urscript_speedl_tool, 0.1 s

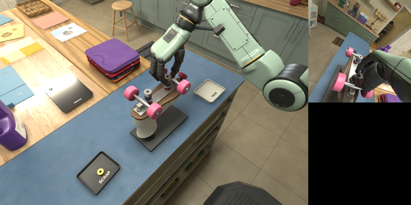R 34 439 487, 0 100 -1, -86 0 -51, 16, tips 19 39 148, 31 74 149, 8 73 149, -13 49 77. Camera 704, -2 76 64, 100 3 0

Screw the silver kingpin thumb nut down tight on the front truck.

speedl(in_tool([0.000, 0.000, 0.000, 0.04, 0.00, 1.52]), a=5)
rq_move(253)
set_thumb([0.000, 0.000, 0.000])
set_index([0.000, -0.011, 0.000])
set_middle([0.000, 0.000, 0.000])
set_ring([0.000, 0.000, 0.000])
